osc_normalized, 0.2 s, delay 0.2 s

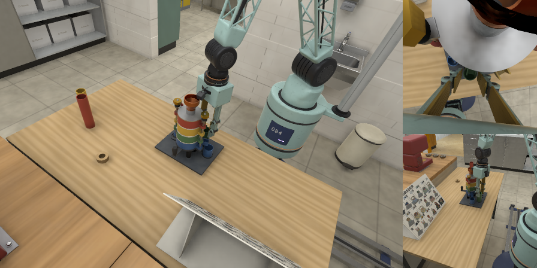R 470 -266 104, 1 0 -100, -33 -95 0, 51. Base. Camera 1132 42 774, -64 -32 -70, -54 83 11

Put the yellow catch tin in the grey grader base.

[-0.107, 0.037, 0.141, 0.000, 0.000, 0.000, 0.32, 0.000, 0.000, 0.000]
